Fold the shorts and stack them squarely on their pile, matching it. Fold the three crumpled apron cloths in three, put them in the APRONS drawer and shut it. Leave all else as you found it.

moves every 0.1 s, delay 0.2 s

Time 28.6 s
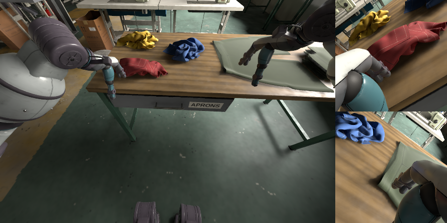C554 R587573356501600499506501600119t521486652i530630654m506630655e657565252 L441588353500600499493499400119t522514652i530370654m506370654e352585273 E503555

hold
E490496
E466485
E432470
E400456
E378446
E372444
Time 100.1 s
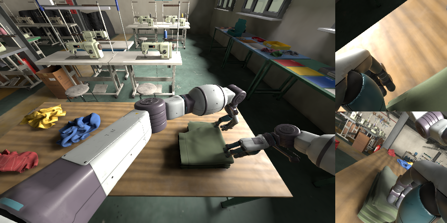C545 R588649317458591500409458501040t522528654i530588655m506589655e669562227 L588650363457590500410457501041t521472653i529411654m505411654e484578326 E500545

R505499500 L506499500500500498500
R505499500500500499500 L506499500
R506499500500500499500 L506499500501500498500
R506498500500500498500 L505498500
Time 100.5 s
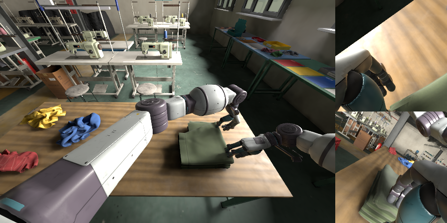C545 R590649316461592500408461501040t522528654i530588655m506589655e669560227 L591650363460592500408460501040t521472653i529411654m505411654e485578326 E500545

R505497500500500497500 L504497500500500498500
R505488500500500495500 L504488500500500495500e492491506
R506480500500500492500 L503480500500500492500e482485512
R506474500500500490500 L501474500500500490500e477486512
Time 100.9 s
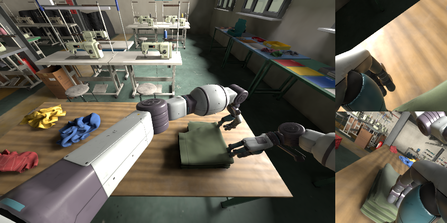C545 R592648316463593500407463501040t522528654i530588655m506589655e669558227 L592649363462592501408462501040t521472653i529411654m505411654e486578325 E500545

R505475499500500490500 L501475499499500490500e477489510
R506474500500500491500 L502475499499500490500e478486510
R507477500500500491500 L502478500500500491500e481489508
R504485500 L501486500500500494500e487496504
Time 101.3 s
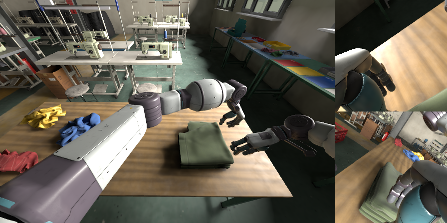C545 R595639316475597500403475501040t522528654i530588655m506588655e671548226 L594640363474596501404474501040t521472653i529411654m505411654e478573330 E500545

R501494500500500498500 Le495500501
R500500500
R501500501 L501500501
hold
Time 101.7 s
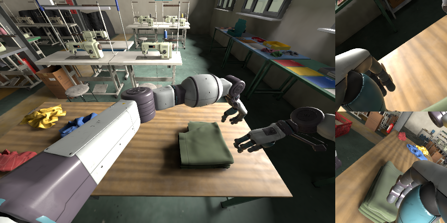C545 R597633316483599500401483501040t522528654i530588655m506588655e671542225 L595634363482598501402482501040t521472653i529412654m505411654e473570332 E500545

hold
R501496502499502500500t499501500i500499500 L491493500500499498500
R502492504499504500500t500506499i500496499m500498499 L482487500500497497500e472496507
R503487506500507500500t500502500i500498500m500498500 L470480502500495495500e457489510
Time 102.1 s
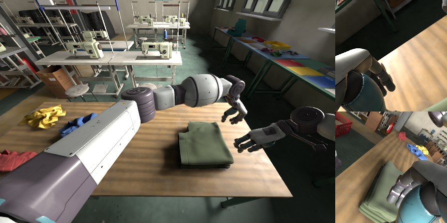C545 R597633316483599500401483501040t522528654i530588655m506588655e671542225 L595634363482598500402482501040t521472653i529412654m505411654e473570332 E500545

R502485507500509500500t500503500i500498500 L463476501500494494500e448489509
R503482509500511500500t500508498i500494499m500497499 L456472501500493492500e439493506
R503483510500511500500t500501500i500499500m500499500 L452474499500493492500e435499502
R502484510500512500500t500498500m500499500 L450477500500492492500e435500498
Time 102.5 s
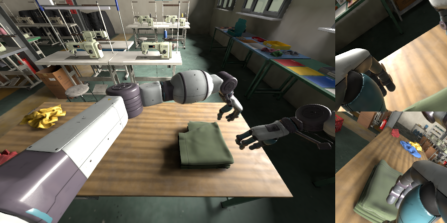C545 R599627319483599501402483512034t522531653i530585655m506587655e671535223 L583625364490599500401490494040t521472653i529412654m505411654e450566336 E500545

R501487510500512500500e499486494 L449482500499491493500e437501494
R500489511500513500500 L448486500499489495500
R499490512501513500500 L447489500500488498500
R498491511501513500500 L447491499500487499500
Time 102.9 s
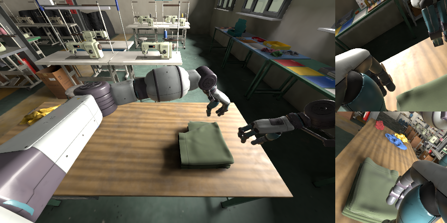C545 R600621323484599504406483528033t522532653i530585655m506585654e671528221 L563615364501600500402501482040t521472653i529412654m505411654e424566334 E500545

R498491512500513500500 L446491499500487499500e447495484
R497491512500513500500 L445492499500487499500e448495481
R496492512501513500500 L445492499501487499500e449495479
R496493512501513500500 L445494498500486499500e450497476
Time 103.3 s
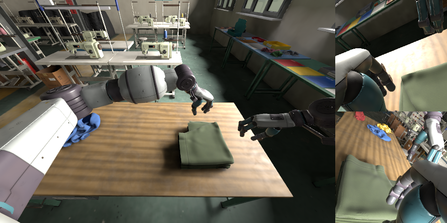C545 R599617328484599507412483544033t521531653i530585655m506585654e670525220 L544612364503600501406503466040t521472653i529412654m505411654e407565330 E500545

R496494512500514500500 L444495498500486499500e451497474
R496494512500514500500 L444494498500487499500e452497471
R495495511500513500500 L444496498501487499500e454497469
R496495512501513499500 L444495498501487499500e456496467
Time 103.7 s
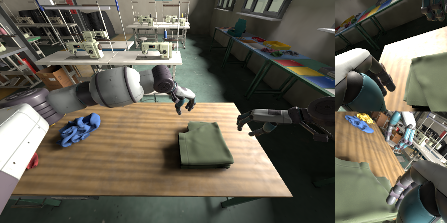C545 R598614333486599510422483560033t521531653i530585655m506585654e670521221 L521609364505600503415505448040t521472653i529412654m505411654e385564320 E500545

R496495511501514499500 L444496498500487499500e458495465
R496496510500514499500 L444497497500487499500e459495463
R495496510500513500500 L446497497501487499500e462494462
R495498508501511500500 L450498497501488499500e467494464
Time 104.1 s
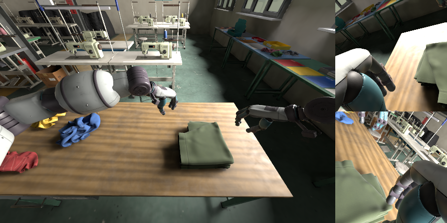C545 R596612338488599512435483574033t521531653i530585655m506585654e667511225 L497607363506600505426507433040t521472653i529412654m505411654e366563306 E500545

R495497507502509500500 L456497499501489500500e472493468
R496498506502509500500 L457499498501489500500e475494468
R497498507502511500500e453447547 L453499497501488500500e474493464
R496498507502512500500e454458543 L448498496501487500500e472490459
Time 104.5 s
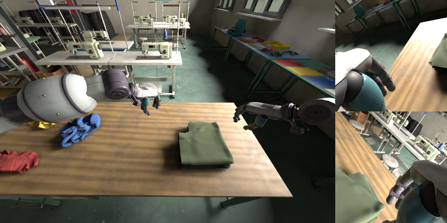C545 R595611342490598514448483583033t521531653i530585655m506585654e656485240 L477606362506600507439510422040t521472653i529412654m505411654e352560292 E500545

R496498507502512500500 L445497495501486499500e473489456
R496498507502512500500e466477530 L445498494502486499500e475488455
R497498507501512500500e472484524 L446498494502486500500
R497499506501512500500e474487523 L447498494501487500500
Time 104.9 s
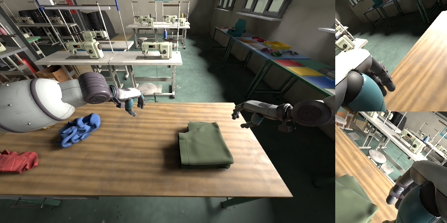C545 R593610345492598518462480590033t521531653i530585655m506585654e638467258 L456605361505599510454511412040t521472653i529412654m505411654e341557275 E500545

R497499506502512500500e479490519 L446498495501487500500
R496499506502512500500e485495516 L445499494502486500500
R496499506502512500500e489498513 L445500493502486500500
R496499505502511500500e489498512 L448499493502487500500
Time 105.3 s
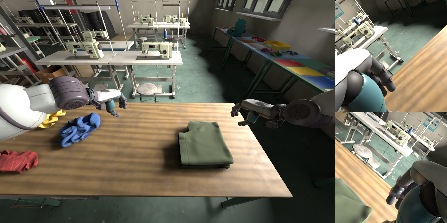C545 R592609348495598521478478595033t521531653i530585655m506585654e628461266 L433604359504599513472514405040t521472653i529412654m505411654e332551256 E500545

R496500504501510500500e484497515 L453500494501488500500
R497500504501509500500e482495516 L460500495501490500500
R498500503502506500500e485496513 L468500497501492500500
R499501501502504500500 L479501498500494500500
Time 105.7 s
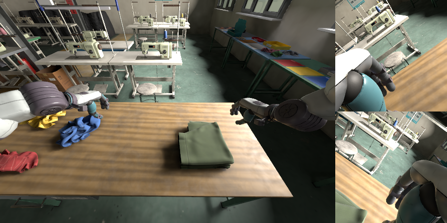C545 R590609350498597524494476597033t521531653i530585655m506585654e623460272 L412604357502599516490516402040t521472653i529412654m505411654e327545240 E500545

R501501500 L490500499500497500500
hold
hold
hold
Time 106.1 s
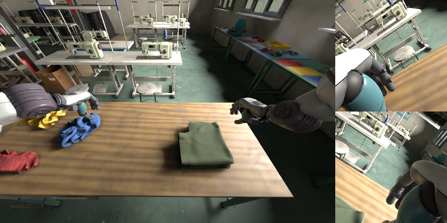C545 R590609350499597526501474597033t521531653i530585655m506585654e620459275 L402604355501599517499517401040t521472653i529412654m505411654e326542233 E500545

hold
hold
hold
B499502500
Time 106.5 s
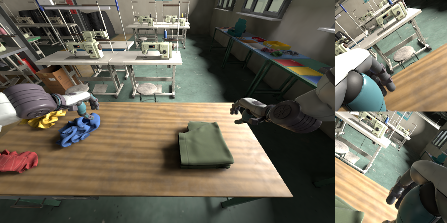C545 R590609350499597526501474597033t521531653i530585655m506585654e619459275 L402604355500599517499517401040t521472653i529412654m505411654e326542233 E500545

B498504500
B498507500
B497509500
B496511500
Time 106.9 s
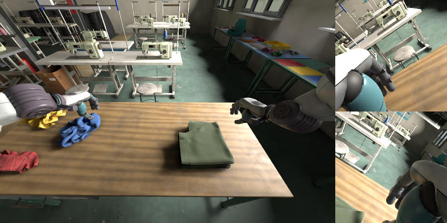C545 R590609350499597526500474597033t521531653i530585655m506585654e619459275 L402604355500599517499517401040t521472653i529412654m505411654e326542233 E500545

B495512500
B495514500
B495516500
B494518500
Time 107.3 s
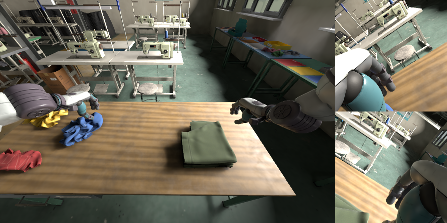C545 R590609350499597526500474597033t521531653i530585655m506585654e619459275 L402604355500599517499517401040t521472653i529412654m505411654e326542233 E500545

B493519500
B492521500
B492523500
B491525500
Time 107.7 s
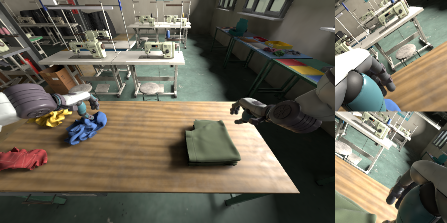C545 R590609350499597526500474597033t521531653i530585655m506585654e619459275 L402604355500599517499517401040t521472653i529412654m505411654e326542233 E500545

B490526500
B490528500
B490529500
B489531500
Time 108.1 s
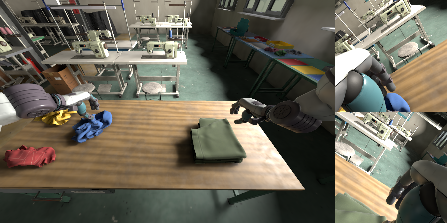C545 R590609350499597526500474597033t521531653i530585655m506585654e619459275 L402604355500599517499517401040t521472653i529412654m505411654e326542233 E500545

B488532500
B488534500
B488535501
B487536501
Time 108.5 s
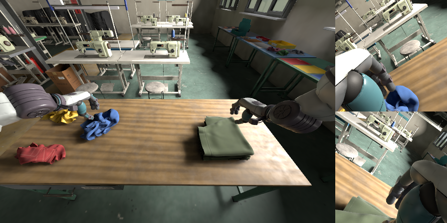C545 R590609350499597526500474597033t521531653i530585655m506585654e619459275 L402604355500599517499517401040t521472653i529412654m505411654e326542233 E500545

B486537500
B486538500
B486539500
B486539500
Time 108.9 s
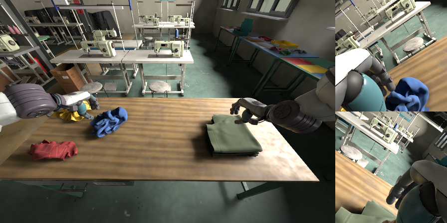C545 R590609350500597526500474597033t521531653i530585655m506585654e619459275 L402604355500599517499517401040t521472653i529412654m505411654e326542233 E500545

B486540500
B485541500
B485542500
B485542500
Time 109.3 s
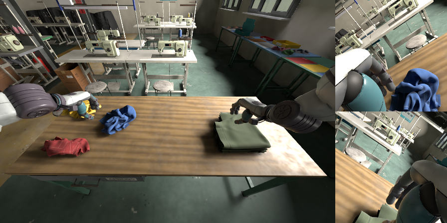C545 R590609350500597526500474597033t521531653i530585655m506585654e619459275 L402604355500599517499517401040t521472653i529412654m505411654e326542233 E500545

B485543500
B484543500
B484543500
B485543500
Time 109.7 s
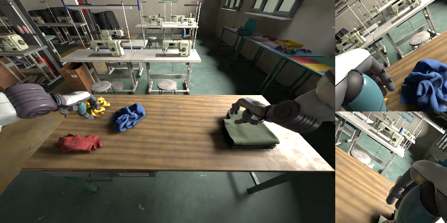C545 R590609350500597526500474597033t521531653i530585655m506585654e619459275 L402604356500599517499517401040t521472653i529412654m505411654e326542233 E500545

B485543500
B484543500
B484543501
B485543501
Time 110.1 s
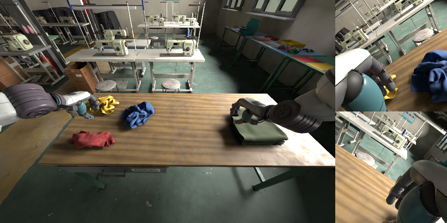C545 R590609350500597526500474597033t521531653i530585655m506585654e619459276 L402604356500599517499517401040t521472653i529412654m505411654e326542233 E500545

B485543500
B485542500
B485542500
B485541500
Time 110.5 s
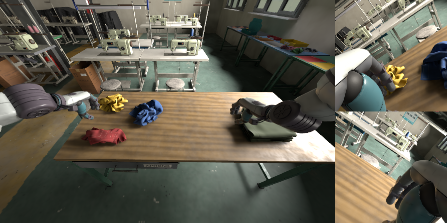C545 R590609350500597526500474597033t521531653i530585655m506585654e619459276 L402604356500599517499517401040t521472653i529412654m505411654e326542233 E500545

B485540500
B486539500
B486539500
B487538500
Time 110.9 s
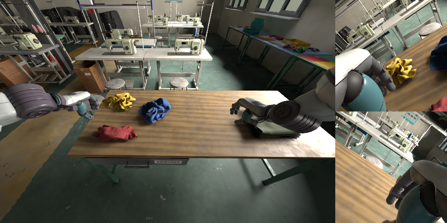C545 R590609350500597526500474597033t521531653i530585655m506585654e617459275 L402604355500599517499517401040t521472653i529412654m505411654e324542232 E500545

B487536500
B487535500
B487534500
B488533500
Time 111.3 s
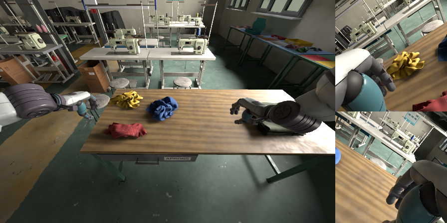C545 R590609350500597526500474597033t521531653i530585655m506585654e620459275 L402604355500599517499517401040t521472653i529412654m505411654e326542233 E500545

B489532500
B489531500
B490529501
B490527501
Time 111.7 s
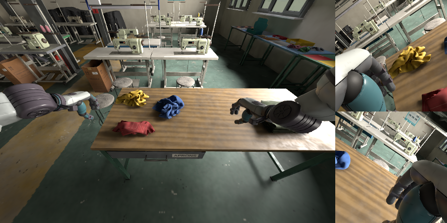C545 R590609350500597526500474597033t521531653i530585655m506585654e619459276 L402604356500599517499517401040t521472653i529412654m505411654e326542233 E500545

B491526500
B491524500
B492522500
B493520500
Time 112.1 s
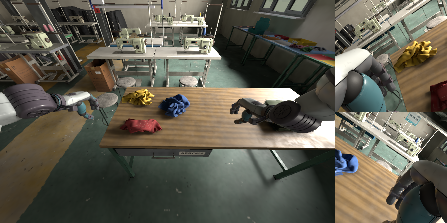C545 R590609350500597526500474597033t521531653i530585655m506585654e619459275 L402604355500599517499517401040t521472653i529412654m505411654e326542233 E500545

L501500500 B493519500
B494518500
B494516500
B495513500
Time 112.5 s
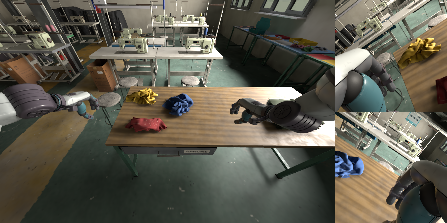C545 R590609350500597526500474597033t521531653i530585655m506585654e619459275 L402604355500599517499517401040t521472653i529412654m505411654e326542233 E500545

B496511500
B497509500
B498508500
B498506500
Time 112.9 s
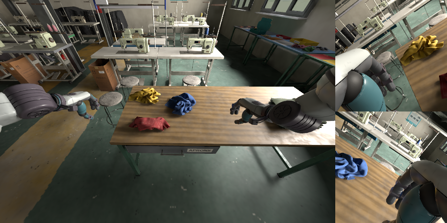C545 R590609350500597526500474597033t521531653i530585655m506585654e619459275 L402604355500599517499517401040t521472653i529412654m505411654e326542233 E500545

hold
hold
hold
hold
